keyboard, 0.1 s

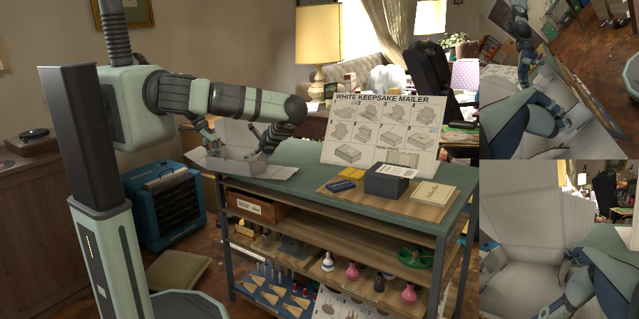R 20 487 1358, -65 62 45, 64 12 76, 81, tips 13 -23 96, 17 101 96, 4 104 97, -11 103 95. L -160 502 1441, -2 100 -2, -85 -1 53, 0, tips 13 -30 104, 16 -40 104, 3 -42 104, -10 -42 103. Base. Camera 1283, -3 35 94, 100 9 0

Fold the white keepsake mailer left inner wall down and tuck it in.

L> d2 f2 w2 k2 j2
